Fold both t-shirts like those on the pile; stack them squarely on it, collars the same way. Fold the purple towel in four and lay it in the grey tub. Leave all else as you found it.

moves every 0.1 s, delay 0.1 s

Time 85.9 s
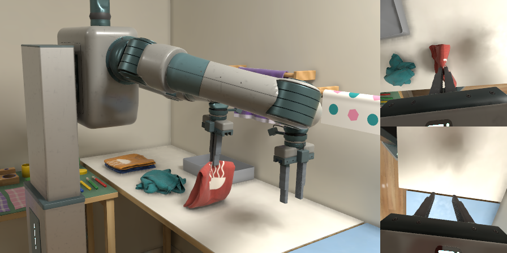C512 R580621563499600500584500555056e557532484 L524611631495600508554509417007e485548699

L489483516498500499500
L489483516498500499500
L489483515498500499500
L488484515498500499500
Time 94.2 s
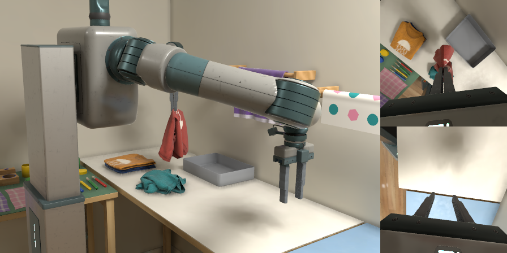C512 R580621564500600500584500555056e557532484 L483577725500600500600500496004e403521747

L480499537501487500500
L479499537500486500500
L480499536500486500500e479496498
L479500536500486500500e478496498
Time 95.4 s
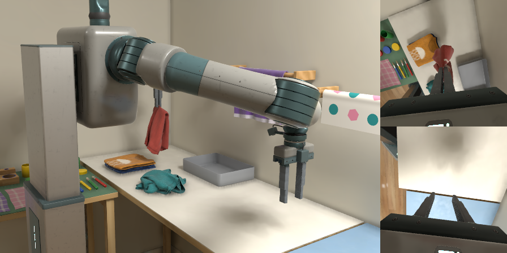C512 R580621564500600500584500555056e557532484 L462579764500600500591500542004e380518745

L478506535501487500500
L478506534501488500500
L479506533501488500500
L482505528501490500500
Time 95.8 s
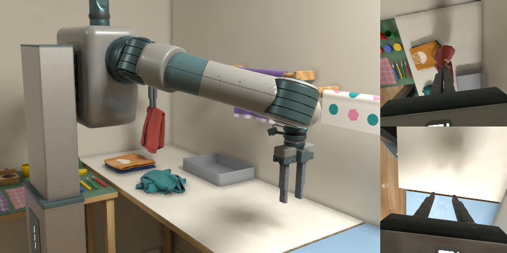C512 R580621564500600500584500555056e557532484 L455582776500600500583500556004e376519745

L485503522501492500500
L491501512501495500500
hold
hold
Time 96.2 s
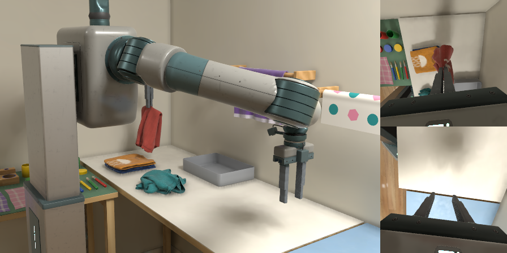C512 R580621564500600500584500555056e557532484 L450583784500600500578500563004e375519744

hold
L499499499
hold
L499499499
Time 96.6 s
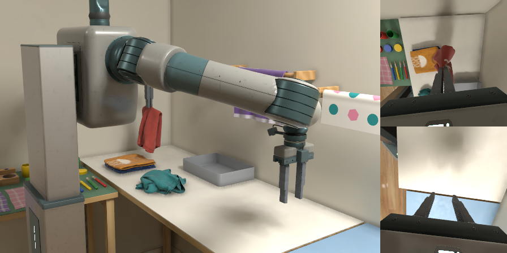C512 R580621564500600500584500555056e557532484 L450583784500600501578500563004e375519744

L500499498
hold
hold
hold
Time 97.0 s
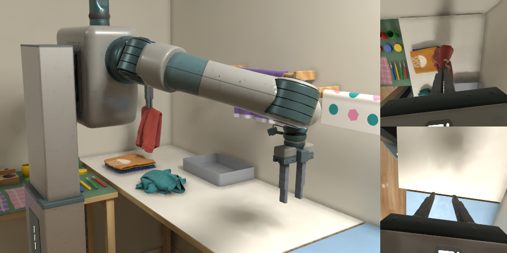C512 R580621564500600500584500555056e557532484 L451584784500600501577500563004e375519744

hold
hold
hold
hold
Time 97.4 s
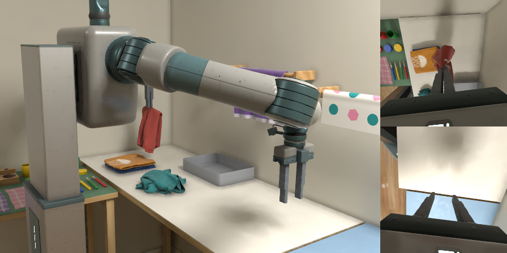C512 R580621564500600500584500555056e557532484 L451584784500600501578500563004e375519744

hold
hold
hold
hold
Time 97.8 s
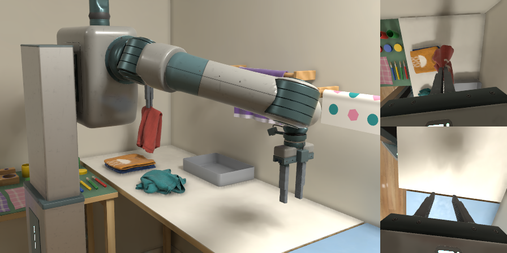C512 R580621564500600500584500555056e557532484 L451584784500600501578500563004e375519744

hold
hold
hold
hold
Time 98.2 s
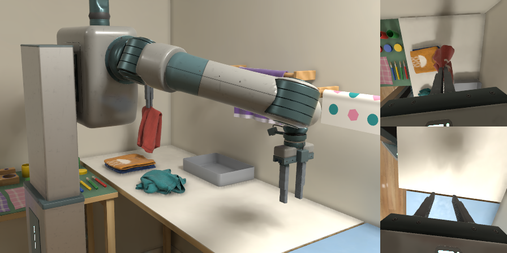C512 R580621564500600500584500555056e557532484 L451584784500600501578500563004e375519744

hold
hold
hold
hold
